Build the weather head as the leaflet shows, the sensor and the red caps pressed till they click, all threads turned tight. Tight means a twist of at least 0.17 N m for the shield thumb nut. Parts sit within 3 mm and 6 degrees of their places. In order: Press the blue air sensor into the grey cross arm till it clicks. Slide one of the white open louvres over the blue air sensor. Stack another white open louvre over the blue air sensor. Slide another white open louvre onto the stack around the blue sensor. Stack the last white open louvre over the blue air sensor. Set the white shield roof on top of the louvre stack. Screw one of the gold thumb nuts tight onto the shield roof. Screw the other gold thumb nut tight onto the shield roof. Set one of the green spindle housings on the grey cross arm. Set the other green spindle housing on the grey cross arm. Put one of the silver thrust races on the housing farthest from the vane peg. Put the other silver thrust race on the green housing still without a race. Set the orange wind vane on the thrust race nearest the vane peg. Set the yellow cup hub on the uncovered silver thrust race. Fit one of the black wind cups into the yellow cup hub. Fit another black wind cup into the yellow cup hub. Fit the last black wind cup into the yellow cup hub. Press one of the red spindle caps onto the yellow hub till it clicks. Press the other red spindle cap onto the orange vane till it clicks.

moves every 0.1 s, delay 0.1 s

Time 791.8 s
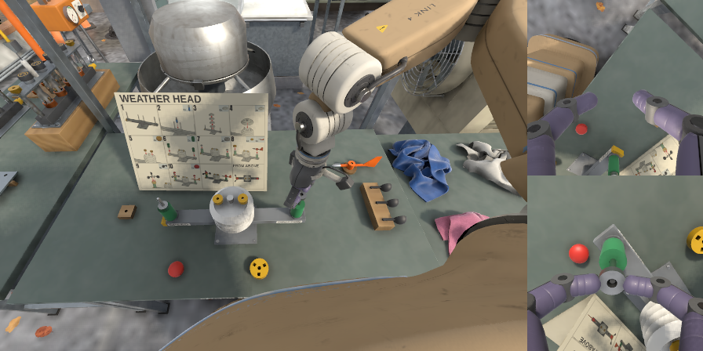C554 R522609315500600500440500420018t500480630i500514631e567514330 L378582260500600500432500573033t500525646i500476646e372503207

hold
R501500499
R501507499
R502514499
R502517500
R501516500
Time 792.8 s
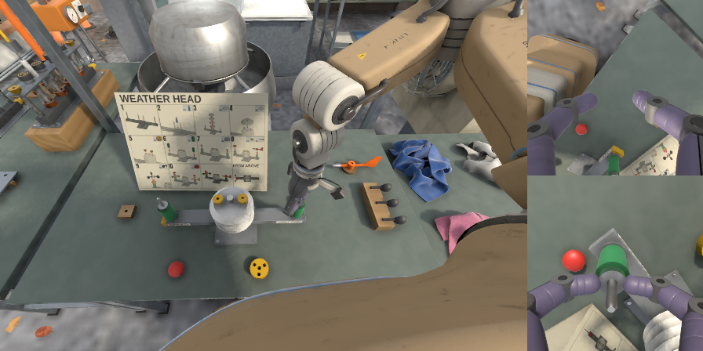C554 R522618315500600500440500420018t500480630i500514631e565521332 L378582260500600500432500573033t500525646i500476646e372503207

hold
Rt500502499i500496498
R501499499t500500501i500499500
R501498499t500498500i500502500
R502495499t500496500i500504500
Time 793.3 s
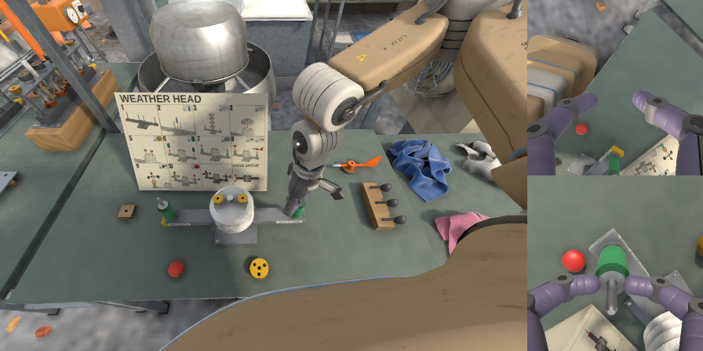C554 R522618315500600500440500420019t500479630i500515631e565521332 L378582260500600500432500573033t500525646i500476646e372503208

R502483499t500491499i500512499
R503470502t500492500i500512499e507476494
R514465512500495500500t500497500i500508500
R528468525500490500500t500501500
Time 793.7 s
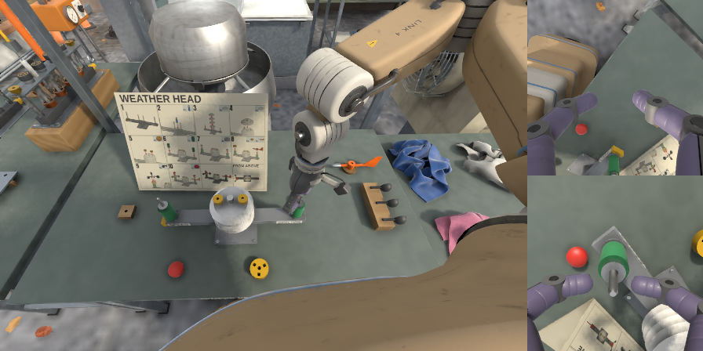C554 R523612315499600500440500420035t500472630i500524630e567516330 L378582260500600500432500573033t500525646i500476646e372503207

R539485536499486500500
R544506541500484500500
R547520543500483500500
R546527541501483499500e527518495
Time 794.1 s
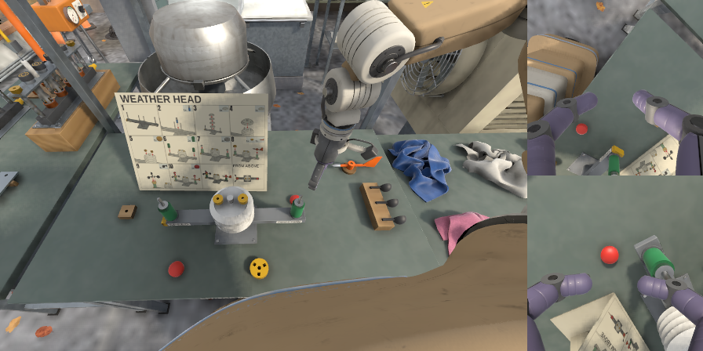C554 R537606330499600500456499410038t500472630i500527630e586513327 L378582260500600500432500573033t500525646i500476646e372503208

R545530541501483499500e522519496
R544530541501483500500e517524498
R543530541502484500500e513527499
R543530541502484500500e506527501
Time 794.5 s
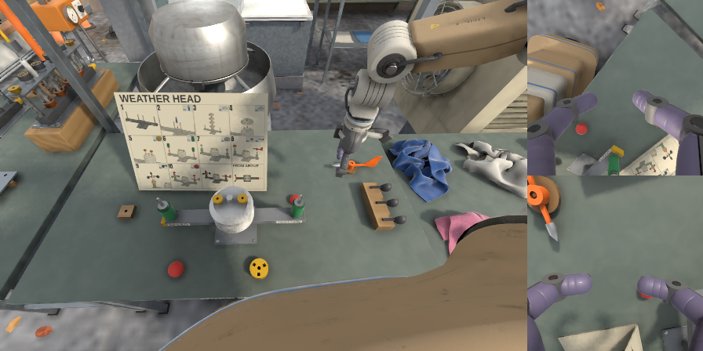C554 R555618348499600498480498402037t500473630i500527630e597522325 L378582260500600500432500573033t500525646i500476646e372503207

R539527536502486499500e499524503
R532521529502488499500e495519504
R524516522502490499500e492512505
R516510515502494500500e493509504
